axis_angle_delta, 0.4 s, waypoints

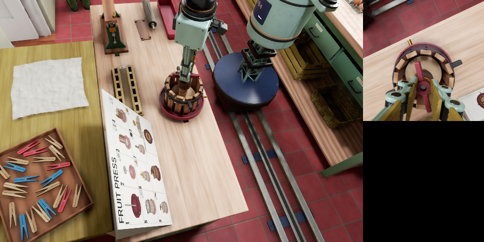R 673 439 204, 0 0 -100, 54 84 -1, 24. Camera 889 944 816, -21 -45 -87, -96 25 11

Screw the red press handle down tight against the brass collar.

position: 0.0 0.0 0.1; rotation: 0.01 -0.01 -1.00 32.6; gripper: 1.4
